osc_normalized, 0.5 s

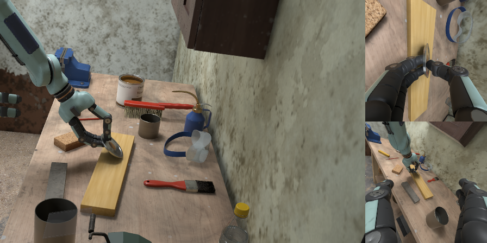R 511 -94 1184, 53 79 -31, 83 -39 41, 152, tips 0 -92 177, 15 90 178, -15 90 178. L 668 275 968, 63 23 -74, 70 25 67, 0, tips 0 11 176, 15 -10 178, -15 -10 177. Camera 1065 -956 1672, -11 90 -43, 97 20 17

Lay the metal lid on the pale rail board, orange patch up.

[0.000, 0.000, 0.000, 0.000, 0.000, 0.000, -1.00, 0.000, 0.000, 0.000, 0.000, 0.000, 0.000, 0.000, 0.000, 0.000, -0.098, -0.031, -0.190, 0.000, 0.000, 0.000, 1.00, 0.000, 0.000, 0.000, 0.000, 0.000, 0.000, 0.000, 0.000, 0.000]
